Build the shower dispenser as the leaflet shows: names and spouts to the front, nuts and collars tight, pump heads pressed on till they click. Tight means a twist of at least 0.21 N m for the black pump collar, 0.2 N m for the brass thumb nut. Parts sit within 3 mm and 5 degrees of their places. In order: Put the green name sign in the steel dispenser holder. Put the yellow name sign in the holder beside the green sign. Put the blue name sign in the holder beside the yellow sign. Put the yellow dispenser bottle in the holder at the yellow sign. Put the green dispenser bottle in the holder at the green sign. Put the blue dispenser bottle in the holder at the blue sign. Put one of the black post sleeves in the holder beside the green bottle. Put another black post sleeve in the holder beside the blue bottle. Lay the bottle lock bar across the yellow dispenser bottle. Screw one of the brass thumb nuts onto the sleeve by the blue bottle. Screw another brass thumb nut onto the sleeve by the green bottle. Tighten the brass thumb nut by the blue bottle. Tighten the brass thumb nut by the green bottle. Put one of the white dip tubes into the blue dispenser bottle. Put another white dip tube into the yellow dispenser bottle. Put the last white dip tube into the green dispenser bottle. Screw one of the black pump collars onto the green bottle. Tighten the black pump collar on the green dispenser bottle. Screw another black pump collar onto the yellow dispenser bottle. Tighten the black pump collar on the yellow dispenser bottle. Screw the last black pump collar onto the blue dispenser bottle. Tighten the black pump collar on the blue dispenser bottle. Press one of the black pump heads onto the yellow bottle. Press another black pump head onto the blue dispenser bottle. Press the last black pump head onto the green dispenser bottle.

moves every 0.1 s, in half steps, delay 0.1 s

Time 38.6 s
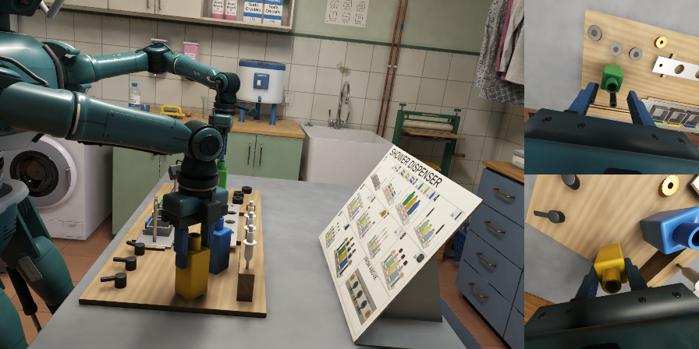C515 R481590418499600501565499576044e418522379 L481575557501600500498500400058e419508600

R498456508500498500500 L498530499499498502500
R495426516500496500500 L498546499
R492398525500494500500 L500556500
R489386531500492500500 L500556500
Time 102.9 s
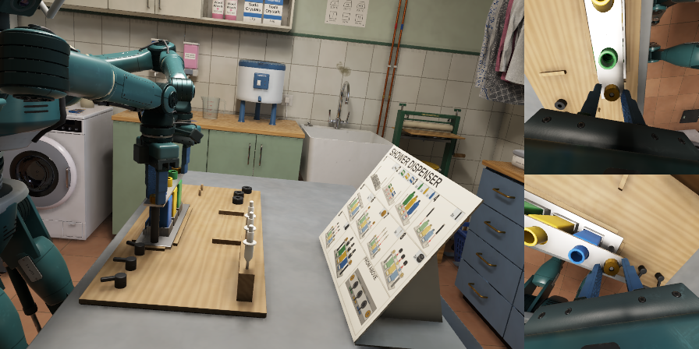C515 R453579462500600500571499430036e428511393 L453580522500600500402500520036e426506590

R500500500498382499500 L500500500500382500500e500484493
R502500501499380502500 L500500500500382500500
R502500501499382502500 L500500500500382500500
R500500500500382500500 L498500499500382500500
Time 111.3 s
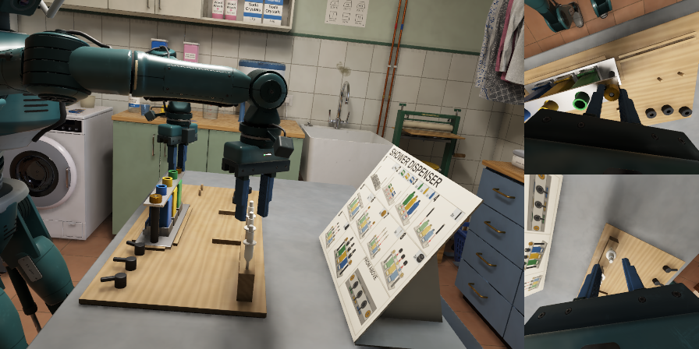C515 R505567420499600501422500437037e432512400 L453580522501600499550501587026e426511592

R500510500500500500488
R501524498
R502540497
R503548499 L500500500500504500500
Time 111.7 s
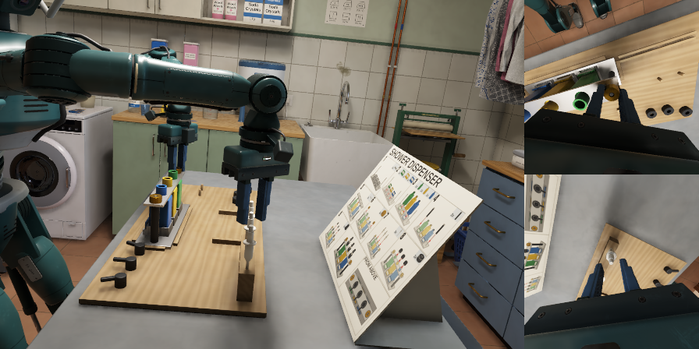C515 R505569420499600501422500437026e432513400 L453580522501600499550501587026e426511592

R500540500 L500500500500526500500
R500524500 L500500500500546500500
R500510500 L500500500500534500500
hold
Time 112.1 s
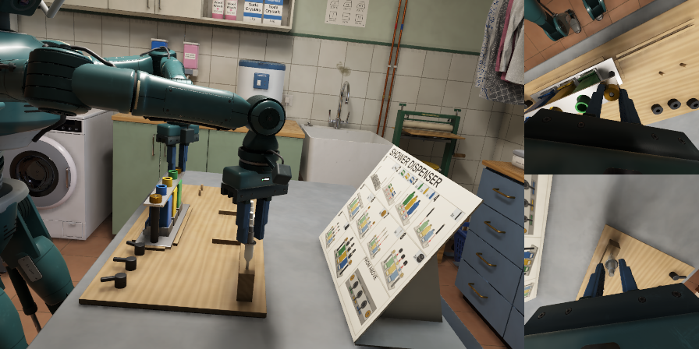C515 R505578419499600501422500437025e433517400 L453580522501600499564501577026e426511592

L500500500500502500500
R500500500
L500500500500500500510
hold
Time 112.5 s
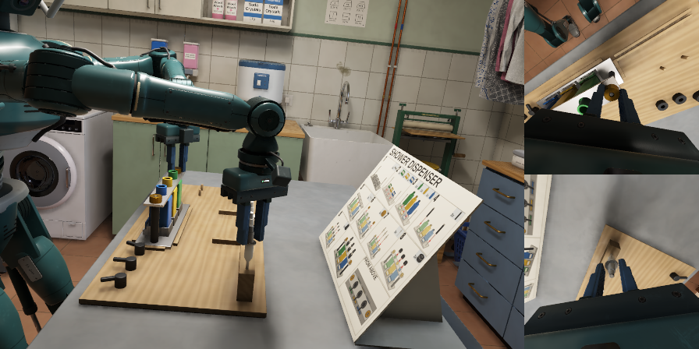C515 R505578419499600501422500437025e433517400 L453580522501600499568500573026e426512592

hold
hold
L500500500500494500500
L500500500500462500500
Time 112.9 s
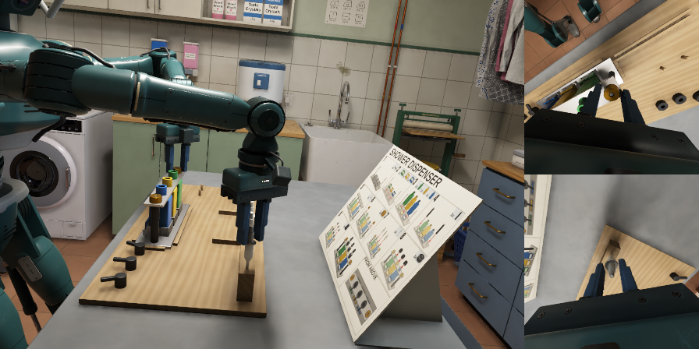C515 R505578419499600501422500437025e433517400 L453580522501600499568500573036e426512592

L500500500500428500500e499490497
L500500500500414500500
R500500500 L500500500500418500500
L500500500500448500500
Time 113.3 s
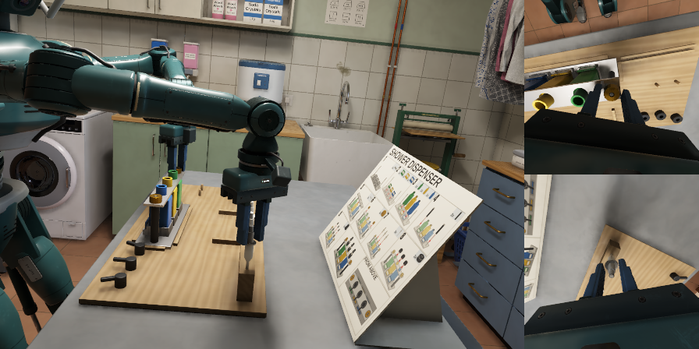C515 R505578419499600501422500437025e433517400 L453580522501600499530501595036e426510592

L500500500500480500500
hold
hold
L500500500500502500464
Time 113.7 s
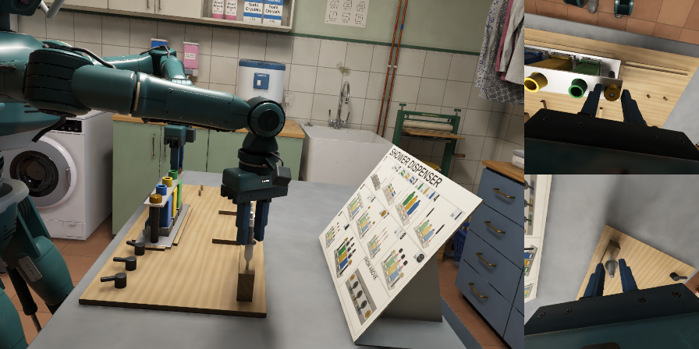C515 R505578419499600501422500437025e433517400 L453580522501600499506501600036e426510591

hold
hold
hold
L500500500500504500500
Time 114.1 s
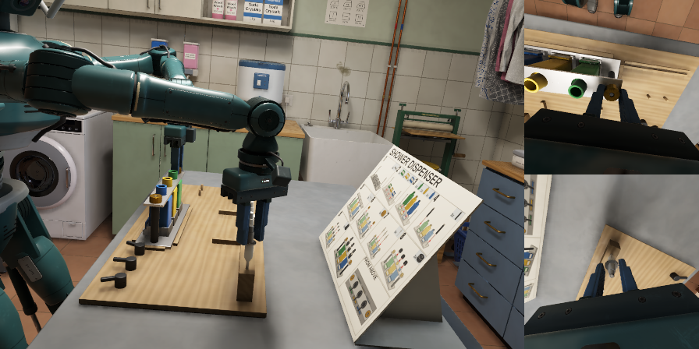C515 R505578419499600501422500437025e433517400 L453580522501600499507501600026e426510591

L500500500500524500500
L500500500500544500500
L500500500500534500500
hold
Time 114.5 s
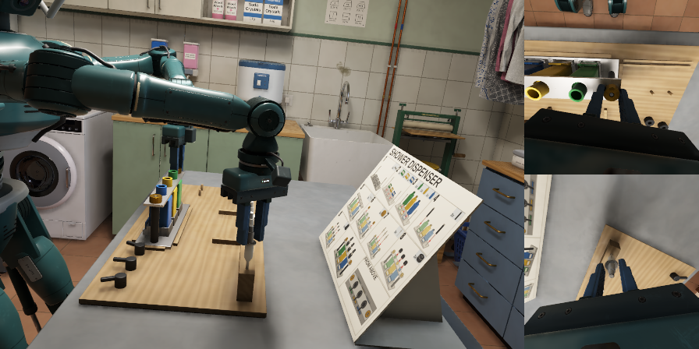C515 R505578419499600501422500437025e433517400 L453580522501600499524501597026e426511592

hold
L500500500500528500500e500498500
L500500500500548500500
L498500499500538500500
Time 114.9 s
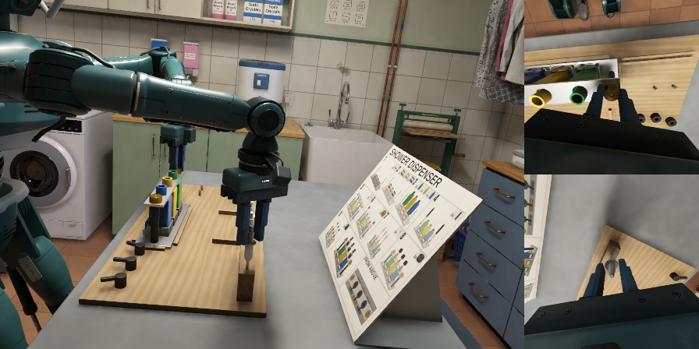C515 R505578419499600501422500437025e433517400 L453580522501600499535501594026e426511592

hold
hold
L501500498499526502500
L501500498499546502500
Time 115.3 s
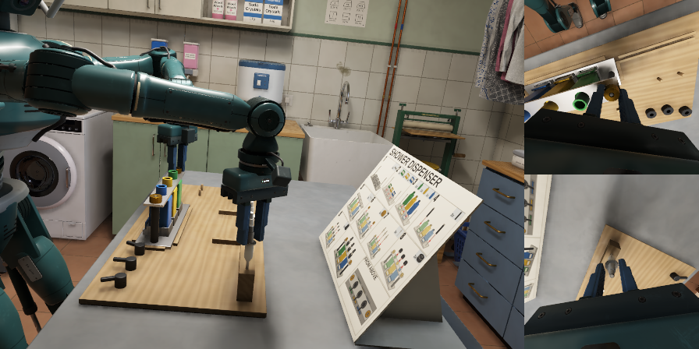C515 R505578419499600501422500437025e433517400 L453580522501600499550500587026e426511592

L500500500500536500500
hold
hold
L500500500500500500510
